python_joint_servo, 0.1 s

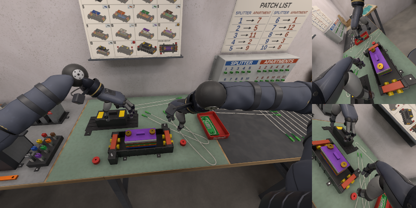R joints 108 70 -100 139 66 -74 67, 431 -225 140, 0 0 -100, 100 10 0, 42, tips 15 19 124, 23 75 125, 6 75 126, -9 41 66, -21 39 60. L joints 82 19 -70 77 102 -77 -40, 547 -21 139, -1 1 -100, 10 99 1, 81, tips 15 1 124, 23 -95 125, 7 -95 125, -10 -41 66, -21 -39 59. Torso joints 645. Base. Head -20 39. Camera 131 -31 518, 73 -27 -63, -35 -94 0
right.servo_j([1.889, 1.225, -1.748, 2.422, 1.147, -1.292, 1.176])
right.gripper.move(0.042)
right.move_thumb(0.015, 0.019, 0.124)
right.move_index(0.023, 0.075, 0.125)
right.move_middle(0.006, 0.075, 0.126)
right.move_ring(-0.009, 0.041, 0.066)
right.move_little(-0.021, 0.039, 0.060)
left.servo_j([1.433, 0.336, -1.222, 1.347, 1.788, -1.343, -0.705])
left.gripper.move(0.081)
left.move_thumb(0.015, 0.001, 0.124)
left.move_index(0.023, -0.095, 0.125)
left.move_middle(0.007, -0.095, 0.125)
left.move_ring(-0.010, -0.041, 0.066)
left.move_little(-0.021, -0.039, 0.059)
torso.move(0.645)
base.move(0.000, 0.000, 0.000)
head.move(-0.357, 0.675)

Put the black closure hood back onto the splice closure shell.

right.servo_j([1.875, 1.442, -1.734, 2.373, 1.346, -1.093, 0.611])
right.move_thumb(0.015, 0.019, 0.125)
right.move_index(0.023, 0.075, 0.126)
right.move_middle(0.006, 0.076, 0.126)
left.servo_j([1.441, 0.382, -1.249, 1.397, 1.655, -1.224, -0.422])
left.gripper.move(0.082)
left.move_middle(0.007, -0.096, 0.125)
left.move_little(-0.021, -0.039, 0.058)
